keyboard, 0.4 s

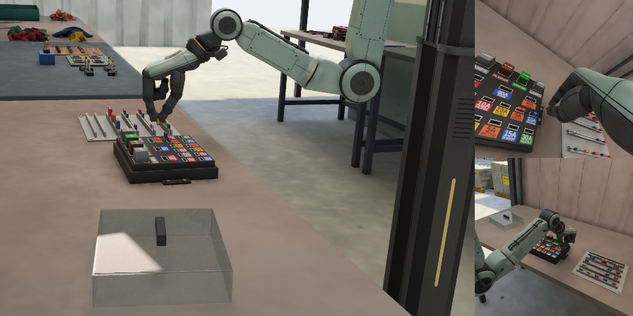R -167 332 1389, -12 99 -1, -98 -12 -13, 0, tips 19 47 148, 22 65 150, 8 54 76, -13 51 67. Base. Camera 1269, 2 29 96, 100 -6 0

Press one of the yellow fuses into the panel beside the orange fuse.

> d37 f6 s68 j1
